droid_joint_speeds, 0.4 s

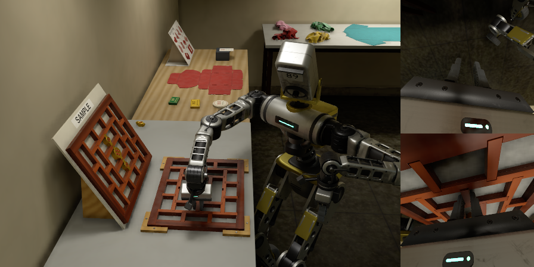R joints 89 -2 -100 40 -85 103 -4, 524 -69 25, -24 -24 -94, 71 -70 0, 15. L joints 80 88 -71 135 97 -97 -19, 289 321 97, 0 0 -100, -92 -40 0, 29. Torso joints 352. Base. Camera 1312 917 1028, -56 -68 -48, -77 64 -2

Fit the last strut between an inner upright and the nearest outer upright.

[-0.03, -0.02, -0.01, -0.04, -0.01, -0.02, -0.02, 0.74, 0.00, 0.00, 0.00, 0.00, 0.00, 0.00, 0.00, 0.74, 0.000, 0.000, 0.000, 0.000]
